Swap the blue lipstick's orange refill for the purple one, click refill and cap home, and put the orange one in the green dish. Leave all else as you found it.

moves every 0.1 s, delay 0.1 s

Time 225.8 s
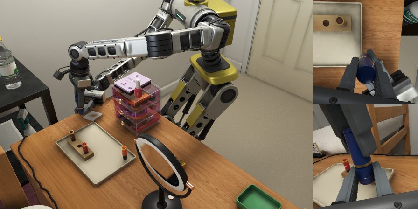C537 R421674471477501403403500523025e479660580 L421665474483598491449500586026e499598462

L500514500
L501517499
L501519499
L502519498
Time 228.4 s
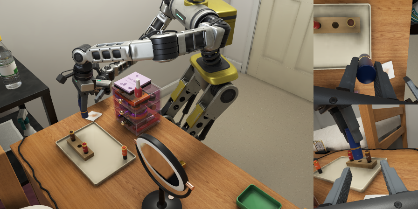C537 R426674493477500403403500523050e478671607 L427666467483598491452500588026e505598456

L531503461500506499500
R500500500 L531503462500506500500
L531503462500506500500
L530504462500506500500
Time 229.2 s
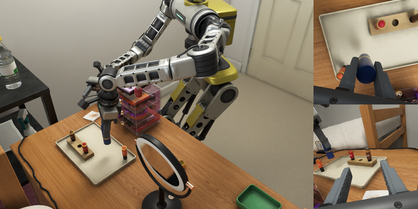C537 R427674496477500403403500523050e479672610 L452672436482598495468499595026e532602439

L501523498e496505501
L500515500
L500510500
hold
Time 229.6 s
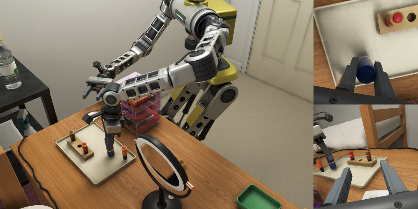C537 R427674496477500403403500523050e479671610 L453683434483598494468500595026e531605439

L500501501
hold
hold
L500501500500500500518
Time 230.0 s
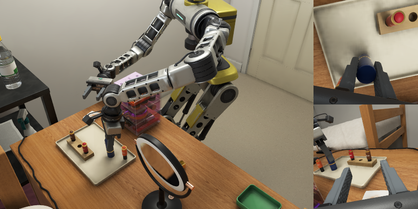C537 R427674496477500403403500523050e479671610 L453684434482598494468500595026e531606440

hold
hold
hold
L500493500
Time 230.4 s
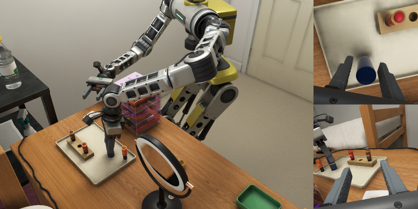C537 R427674496477500403403500523050e479671610 L453684434482598494468500595044e531606440

L500481500
L505473498500498500496
L514472495500494500500
L523480493500490500495
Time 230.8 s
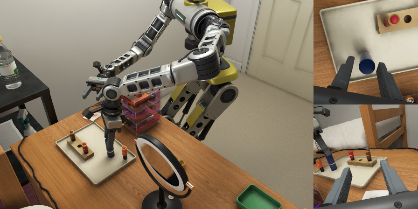C537 R427674496477500403403500523050e479671610 L455676434482598494466500594040e533604439

L530491491500486500500
L527503492500487500500
L516511495500493500500
L506512498
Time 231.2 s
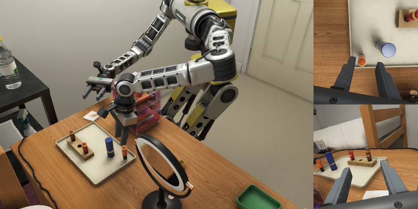C537 R427674496477500403403500523050e479671610 L466673430483598490450500586035e545603436

L502506499
hold
hold
hold
L500507500
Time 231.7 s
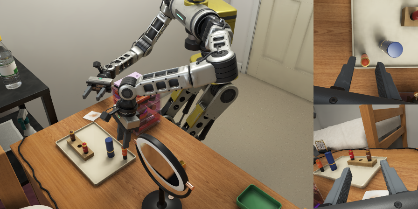C537 R427674496477500403403500523050e479671610 L467676430484598490449500586035e546604436

L500515500
L500522500
L500524500
L500520500
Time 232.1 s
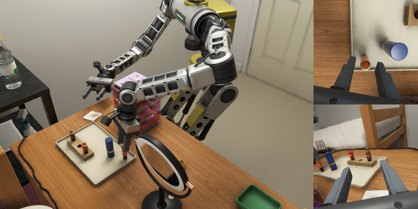C537 R427674496477500403403500523050e479671610 L467681430484598490449500586035e545606436

L500515500
L500508500
hold
hold
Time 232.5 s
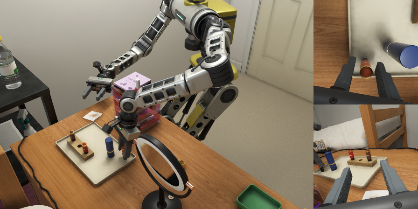C537 R427674496477500403403500523050e479671610 L467688430484598490449500586035e543607436

L500500500500499500465
hold
hold
hold
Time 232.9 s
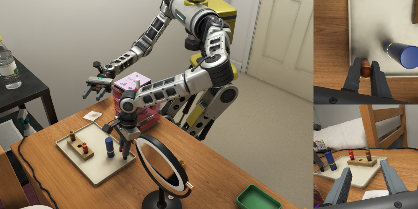C537 R427674496477500403403500523050e479671610 L467688430484598490448500586017e543607436

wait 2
L503489501e503493500
L507477501e511490499
L520470502500498500500e528496497
L534472503500495500500e541500498
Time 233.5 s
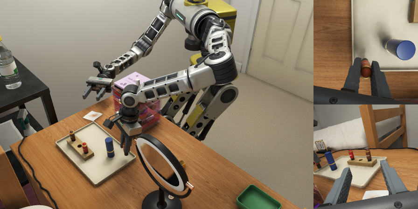C537 R427674496477500403403500523050e479672610 L469682430484598490448500586017e546605436

L544480504500491500500
L549489505501489499500
L551495505501489499500
L552499504500490499500
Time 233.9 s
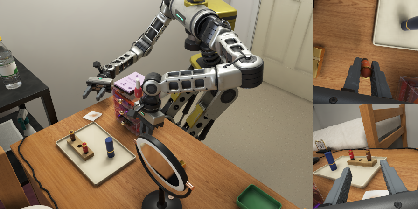C537 R427674496477500403403500523050e478672610 L489674432485598488437500578017e566608436

L553500503500490500500
L553501501500490500500
L552501497500490499500
L551500493500489499500
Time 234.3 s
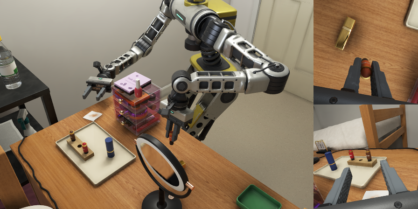C537 R427674496477500403403500523050e478672610 L512674433486598486426499567017e589619444

L551500487500489499500e537516532
L549500481500489499500e533515532
L545501475500489500500e524510527
L543501470500488500500e517506521
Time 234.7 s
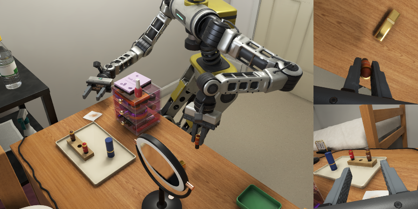C537 R427674496477500403403500523050e479671610 L534674427490598484416500554017e606626458

L540500466500489499500e511503514
L536500463500490499500e506500507
L532500459499490500500e500499500
L530500457499490500500e496500495
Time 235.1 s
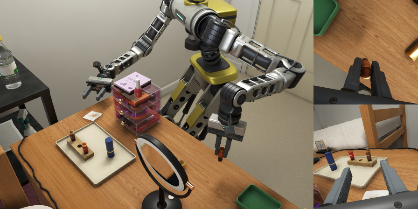C537 R427674496477500403403500523050e479671610 L551674411492598483408500539017e612628465

L528500456499490500500e493497490
L528500456499490500500e491496488
L528499457499490499500e488495485
L526501459499491499500e487494485
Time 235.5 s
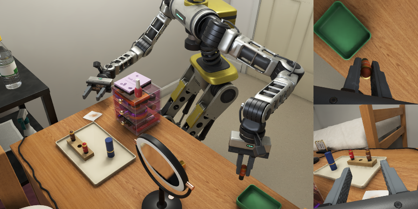C537 R427674496477500403403500523050e479672610 L565674392495598482403500525017e609627462

L519506469499494500500e488496486
L511509481499496500500e492499492
L505506491
L501502497
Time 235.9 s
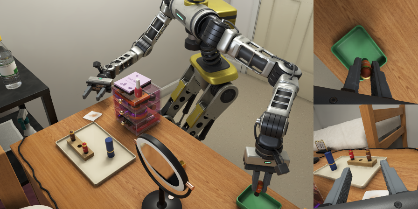C537 R427674496477500403403500523050e479671610 L572677381497598481401500516017e605626456

hold
hold
hold
L502510499
L505520499
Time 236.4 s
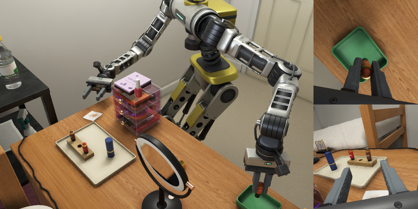C537 R427674496477500403403500523050e479671610 L572677380497598481401500516017e604626456

L507522498
L507520498
L504515499e499505500
L501509500e499505500
